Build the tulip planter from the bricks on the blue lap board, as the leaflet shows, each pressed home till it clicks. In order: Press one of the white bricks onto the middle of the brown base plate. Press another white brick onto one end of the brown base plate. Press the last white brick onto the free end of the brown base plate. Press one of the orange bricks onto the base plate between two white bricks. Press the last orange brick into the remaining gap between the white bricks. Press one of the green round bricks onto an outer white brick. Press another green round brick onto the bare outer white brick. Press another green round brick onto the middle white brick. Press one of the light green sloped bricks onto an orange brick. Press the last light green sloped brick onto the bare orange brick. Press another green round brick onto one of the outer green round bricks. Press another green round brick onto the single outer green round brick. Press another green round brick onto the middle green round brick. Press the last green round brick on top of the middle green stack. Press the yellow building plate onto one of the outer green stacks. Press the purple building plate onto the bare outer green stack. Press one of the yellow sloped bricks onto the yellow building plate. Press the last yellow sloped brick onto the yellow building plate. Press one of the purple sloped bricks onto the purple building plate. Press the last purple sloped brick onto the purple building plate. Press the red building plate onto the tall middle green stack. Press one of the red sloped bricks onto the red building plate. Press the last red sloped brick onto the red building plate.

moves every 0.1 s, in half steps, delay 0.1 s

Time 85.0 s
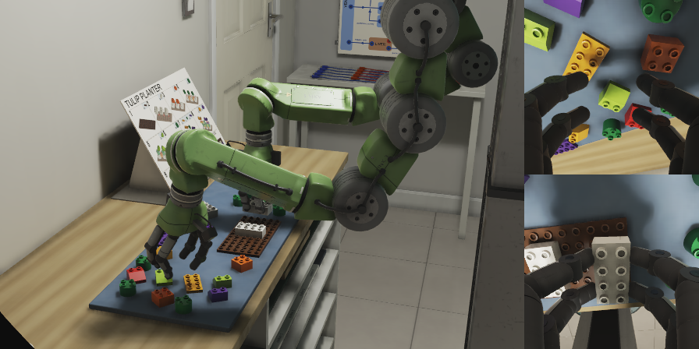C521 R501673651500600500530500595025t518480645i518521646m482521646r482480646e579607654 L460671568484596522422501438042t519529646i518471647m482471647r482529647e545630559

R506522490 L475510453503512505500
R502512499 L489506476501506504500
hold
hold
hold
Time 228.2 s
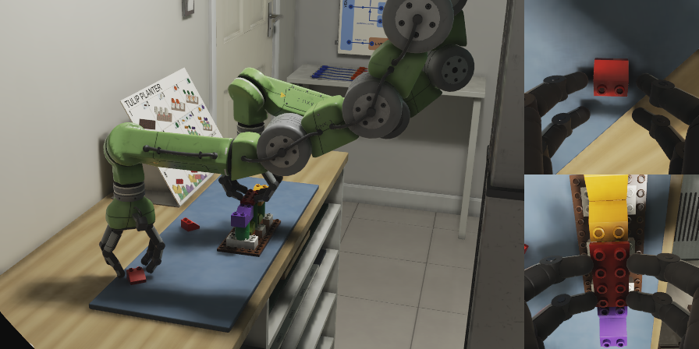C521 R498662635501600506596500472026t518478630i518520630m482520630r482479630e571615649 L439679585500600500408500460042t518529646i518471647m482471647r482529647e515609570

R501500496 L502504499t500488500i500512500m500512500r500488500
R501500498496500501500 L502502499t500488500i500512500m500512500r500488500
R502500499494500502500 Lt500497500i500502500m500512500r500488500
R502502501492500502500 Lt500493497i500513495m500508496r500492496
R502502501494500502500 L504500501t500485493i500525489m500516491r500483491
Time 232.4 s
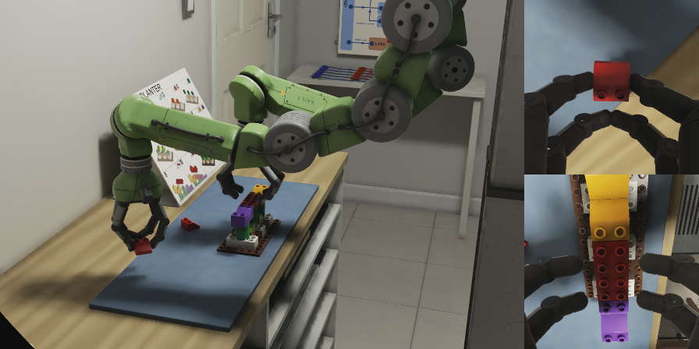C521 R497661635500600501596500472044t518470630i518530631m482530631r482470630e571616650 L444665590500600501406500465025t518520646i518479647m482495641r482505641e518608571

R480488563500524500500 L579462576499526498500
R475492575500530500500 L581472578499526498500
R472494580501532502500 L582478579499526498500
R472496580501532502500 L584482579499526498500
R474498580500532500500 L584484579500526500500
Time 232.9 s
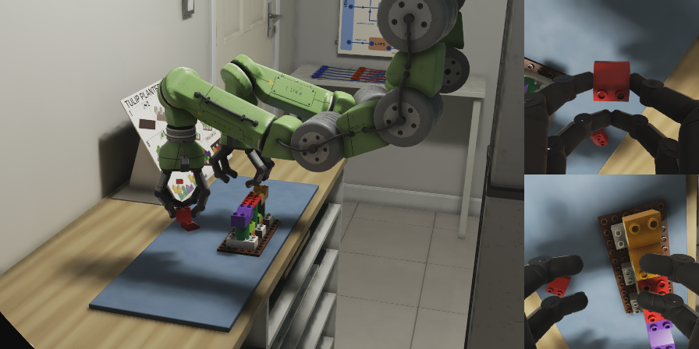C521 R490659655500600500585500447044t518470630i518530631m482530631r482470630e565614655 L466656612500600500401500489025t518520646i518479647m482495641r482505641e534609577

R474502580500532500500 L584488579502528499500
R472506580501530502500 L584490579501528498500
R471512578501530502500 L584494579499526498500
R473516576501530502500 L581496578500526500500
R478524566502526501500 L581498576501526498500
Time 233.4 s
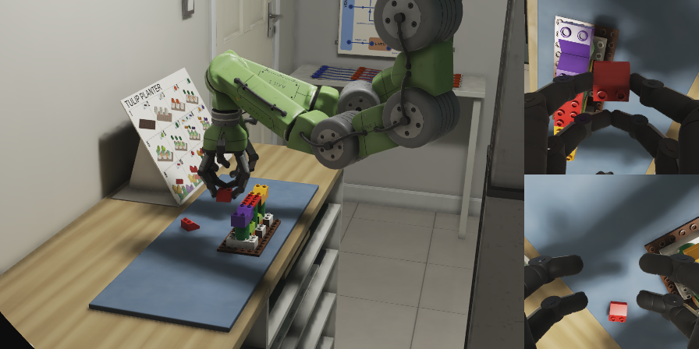C521 R483661676500600499567499426044t518470630i518530631m482530631r482470630e557613662 L488654633499600500401499513025t518520646i518479647m482495641r482505641e543610582

R484530550502520501500 L575500569501524498500
R493530527501512502500 L555508549502518499500
R498522509 L531512529502510499500
R500510500 L513508511
R501502498
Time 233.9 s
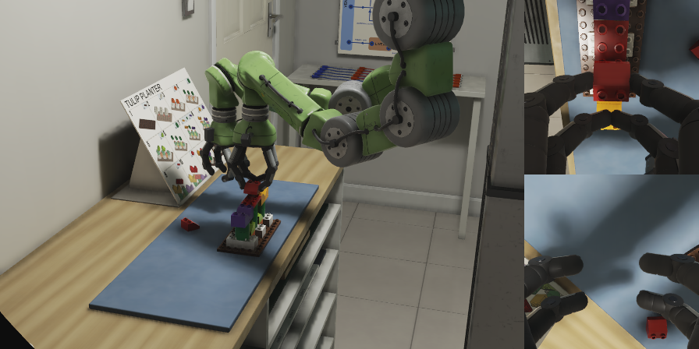C521 R480668683500600500560500420044t518470630i518530631m482530631r482470630e555615665 L500656644500600500404500526025t518520646i518479647m482495641r482505641e547611585

hold
hold
L501500498
hold
L501502498t500471486i500541478m500523486r500477486
L501504498t500469484i500543475m500525484r500475484
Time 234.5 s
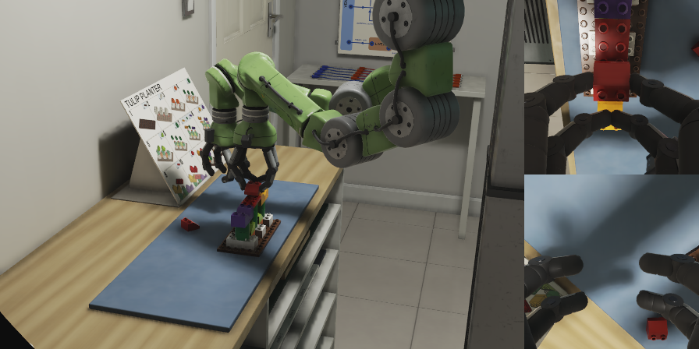C521 R480668683500600500560500420044t518470630i518530631m482530631r482470630e555615664 L499656644500600501404500526025t518520646i518479647m482495641r482505641e547611585

L501506496
L501508498i500544475
L501506498
L501502496
hold
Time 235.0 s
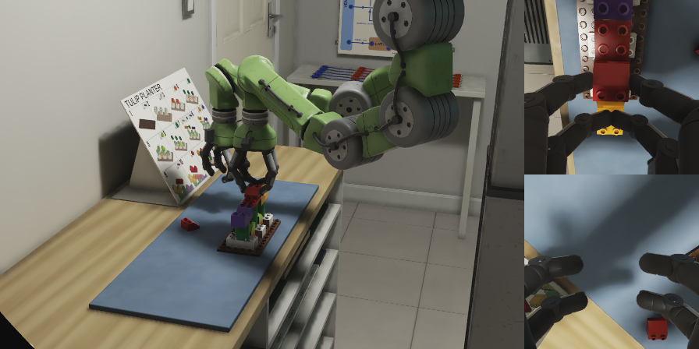C521 R480668683500600500560500420044t518470630i518530631m482530631r482470630e555615664 L499657644500600501404500526024t518519646i518479647m482495641r482505641e547612585

L501502498
L503504497
L503508497
L503512495
L502518493
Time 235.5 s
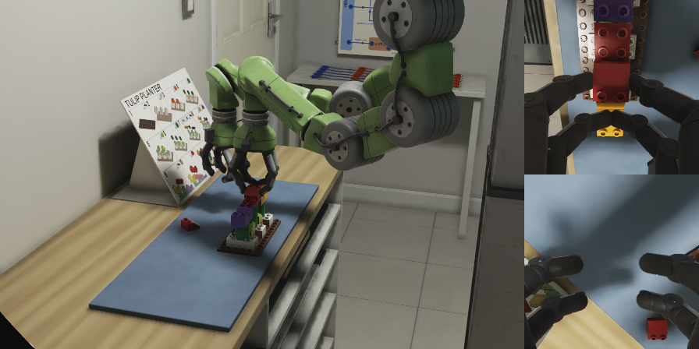C521 R480668683500600500560500420044t518470630i518530631m482530631r482470630e555615664 L499658644500600501404500526024t518519646i518479646m482495641r482505641e547612585

L502520493
hold
hold
L503508497t500477490i500535484m500519489r500480489
L502504499t500492498i500513497m500507497r500493497
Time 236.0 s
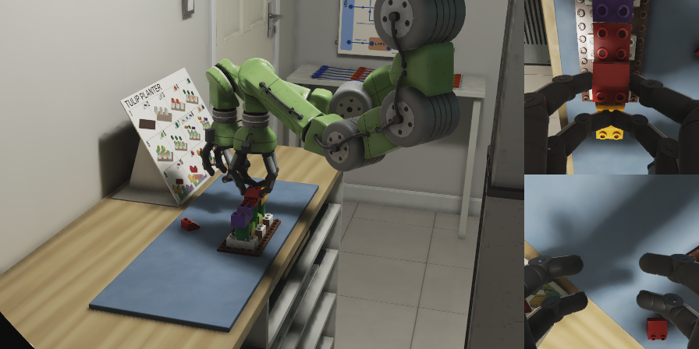C521 R480668683500600500560500420044t518470630i518530631m482530631r482470630e555615664 L499659643500600501404499526024t518519646i518479646m482495641r482505641e547613585

L502502499t500501500i500500501m500499500r500501500
Lt500501500i500499500
L501500498t500502500i500499500m500499500r500501500
L501496498t500502500i500499500m500498500r500502500
L501478498t500506500i500495500m500492501r500508501
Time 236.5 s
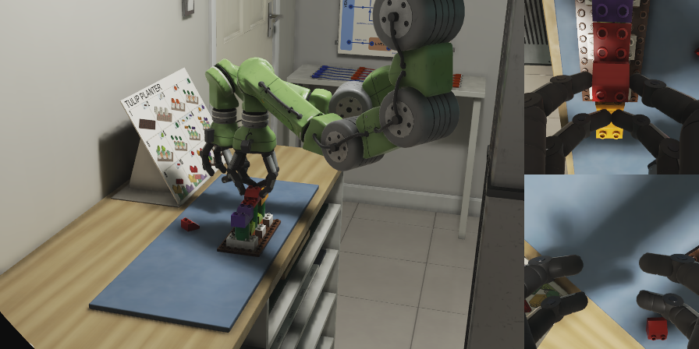C521 R480668683500600500560500420044t518470630i518530631m482530631r482470630e555615664 L499659644500600500404500526030t518522646i518476647m482493642r482507642e547612585

R501498496t500501500i500499500m500499500r500501500 L500464492t500509500i500492499m500483503r500516503
R493494483 L491466459t500507500i500494499m500483504r500517504
R485492467 L481478420t500502500i500498499m500486503r500514503
R470494442 L475488399i500501500m500492502r500508502
R460500422 L472494396m500495501r500505501
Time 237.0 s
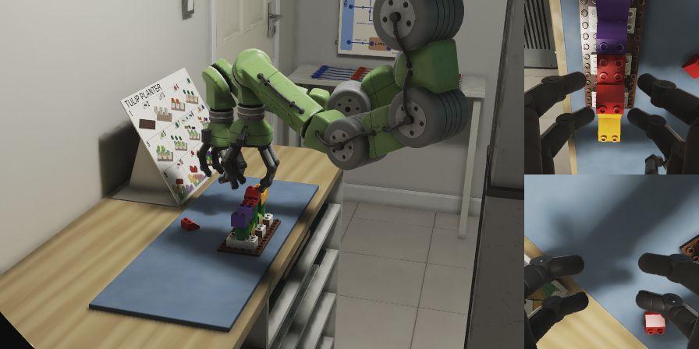C521 R477667677500600500560500420042t518471630i518529631m482529630r482471630e552614662 L496652630500600501403500526043t518529646i518470646m482474646r482526646e549610578

R454506413 L472500398
R454512413500500500500 L472502398
R454516415 L472504398
R457520416 L473506400
R460526422 L474508403
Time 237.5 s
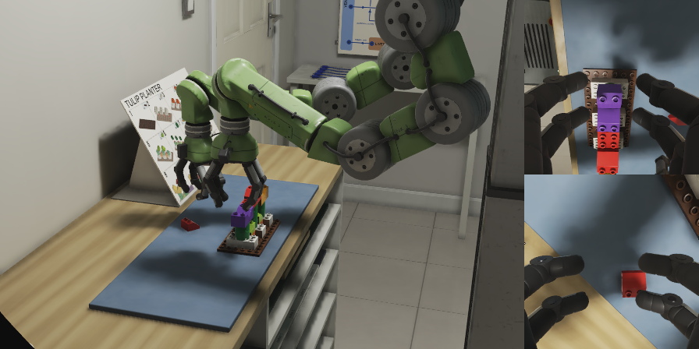C521 R464671654501600501560500420042t518471630i518529631m482529630r482471630e541610654 L488653604500600502404500526042t518529646i518471646m482471646r482529646e553610567

R464532429 L475510409
R477532452 L484514432
R487526475 L491514459
R498516492 L497508482
hold
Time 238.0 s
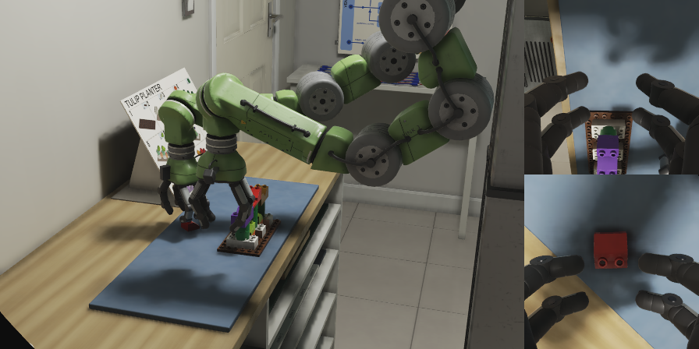C521 R458678643501600500560500420042t518471630i518529631m482529630r482471630e535606650 L484656588500600501404500526042t518529646i518471646m482471646r482529646e555611564

hold
hold
hold
hold
R501516502
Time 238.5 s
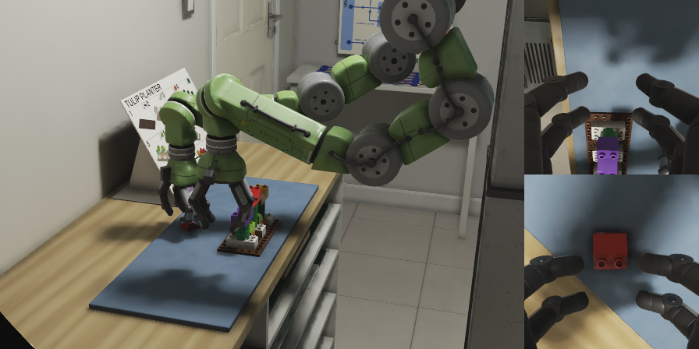C521 R459678643500600500560500420042t518471630i518529631m482529630r482471630e535607650 L484656589500600501404500526042t518529646i518471646m482471646r482529646e555611564

R501530502
R502530501
R502520499t500503500i500497500m500497500r500502500
R502512501t500508500i500492500m500492500r500508500
R502506501t500511500i500488500m500488500r500511500
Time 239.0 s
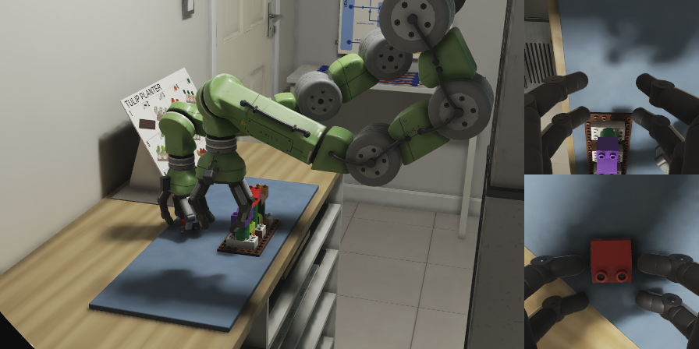C521 R458684643500600500560500420039t518473630i518528631m482528630r482472630e534606650 L484656589500600501404500526042t518529646i518471646m482471646r482529646e555611564

Rt500510500i500488500m500488500r500511501
R502500499t500499500i500498500m500488500r500511500
Rt500497499i500495498m500498499r500502499
R502498499t500502496i500487493m500494495r500506495
R502490501t500509494i500481489m500489491r500511491
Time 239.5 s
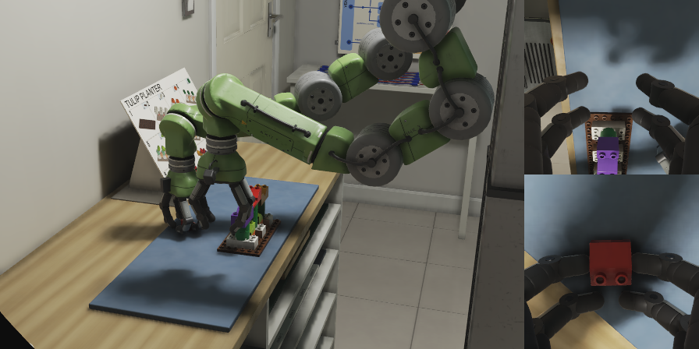C521 R458685643500600500560500420028t518476630i518520631m482514629r482485629e534606650 L484656589500600501404500526042t518529646i518471646m482471646r482529646e555611564

R502482501t500512494i500482490m500487491r500513492
R504466499t500516494i500480491m500487494r500513494
R508448498500498500500t500516494i500479491m500492498r500509498
R525426491500490500500i500478490
R545410482500478500500i500477488m500491496
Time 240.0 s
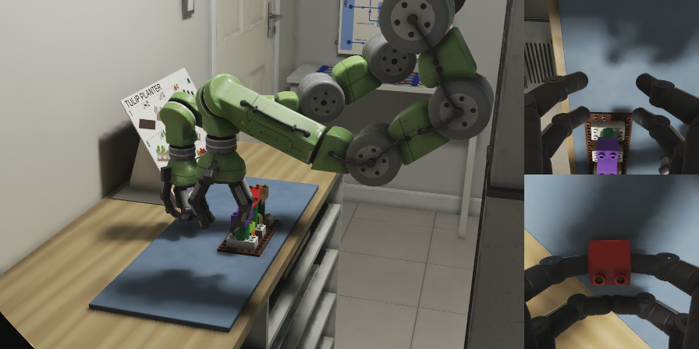C521 R459676643500600500561500420026t518478630i518520631m482506626r482493626e536607650 L484656589500600501404500526042t518529646i518471646m482471646r482529646e555611564

R566414470500466500500
R583426461499456498500
R596444455501450498500
R601458454501448498500
R603478453501446496500
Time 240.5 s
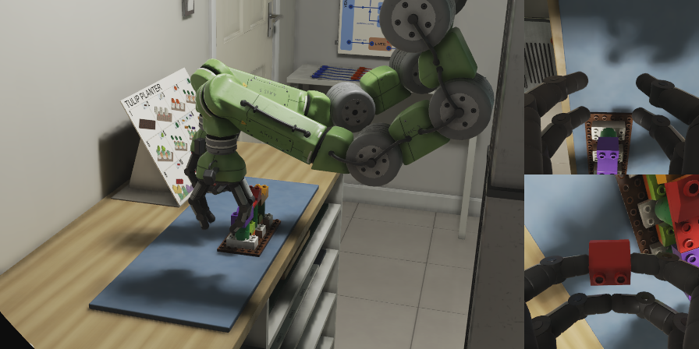C521 R478657634498600500584502446025t518479631i518520632m482506627r482493627e551612648 L484656589500600501404500526042t518529646i518471646m482471646r482529646e555611564

R596496457501450496500
R564518470499466498500
R531528485499484498500
R509522495
R504510499499498498500
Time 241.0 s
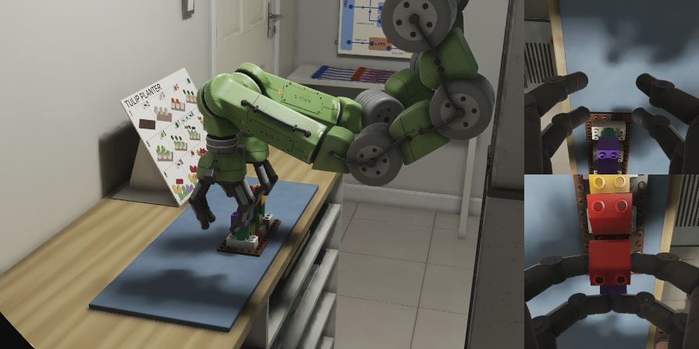C521 R495659627499600500596501473025t518479631i518520632m482506627r482493627e567615647 L484656589500600501404500526042t518529646i518471646m482471646r482529646e555611564

hold
hold
hold
R502498501
R502500501
